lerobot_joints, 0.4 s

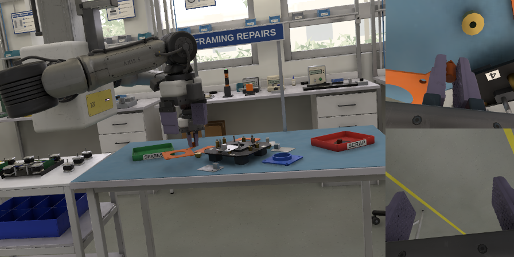R joints 89 70 -81 108 93 -98 66, 470 -400 257, 0 0 -100, 47 88 0, 94. L joints 69 59 -93 134 68 -82 8, 345 231 72, -1 -1 -100, 94 35 -1, 12. Torso joints 372. Base. Camera 679 -1313 412, -20 96 -18, 98 19 -12
{"right_j1.pos": 89.3, "right_j2.pos": 69.9, "right_j3.pos": -80.8, "right_j4.pos": 108.0, "right_j5.pos": 92.5, "right_j6.pos": -98.0, "right_j7.pos": 66.4, "right_grip.pos": 100, "left_j1.pos": 69.2, "left_j2.pos": 58.7, "left_j3.pos": -93.5, "left_j4.pos": 133.9, "left_j5.pos": 67.6, "left_j6.pos": -82.2, "left_j7.pos": 7.7, "left_grip.pos": 13, "t1.pos": 371.7, "forward.pos": 0.0, "left.pos": 0.0, "turn_left.pos": 0.0}

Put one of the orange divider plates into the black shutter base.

{"right_j1.pos": 89.3, "right_j2.pos": 70.0, "right_j3.pos": -80.8, "right_j4.pos": 108.0, "right_j5.pos": 92.5, "right_j6.pos": -98.0, "right_j7.pos": 66.4, "right_grip.pos": 100, "left_j1.pos": 70.7, "left_j2.pos": 56.7, "left_j3.pos": -87.4, "left_j4.pos": 132.1, "left_j5.pos": 73.2, "left_j6.pos": -86.7, "left_j7.pos": 50.0, "left_grip.pos": 0, "t1.pos": 371.7, "forward.pos": -0.2, "left.pos": 0.0, "turn_left.pos": 0.0}
